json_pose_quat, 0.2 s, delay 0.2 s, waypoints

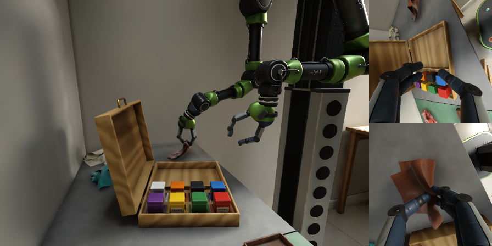R 435 -144 66, 0 0 -100, -94 33 0, 0, tips 0 -7 143, 12 8 145, -12 7 145. L 291 192 203, 59 -28 -76, -69 31 -65, 30, tips 0 24 145, 12 -23 146, -12 -23 147. Base. Camera 530 827 399, -8 -97 -22, -100 9 0
{"right": {"position": [0.435, -0.144, 0.066], "rotation": [0.001, -0.580, 0.815, 0.000], "gripper": 0.000, "thumb": [0.000, -0.007, 0.143], "index": [0.012, 0.008, 0.145], "middle": [-0.012, 0.007, 0.145]}, "left": {"position": [0.291, 0.192, 0.203], "rotation": [0.183, -0.507, 0.790, -0.293], "gripper": 0.030, "thumb": [0.000, 0.024, 0.145], "index": [0.012, -0.023, 0.146], "middle": [-0.012, -0.023, 0.147]}, "base": [0.000, 0.000, 0.000]}

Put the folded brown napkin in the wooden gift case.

{"right": {"position": [0.445, -0.145, 0.102], "rotation": [0.002, -0.579, 0.815, -0.003], "thumb": [0.000, -0.005, 0.142], "index": [0.012, 0.006, 0.144], "middle": [-0.012, 0.005, 0.144]}, "left": {"position": [0.292, 0.192, 0.203], "rotation": [0.184, -0.508, 0.790, -0.290], "middle": [-0.012, -0.022, 0.147]}}
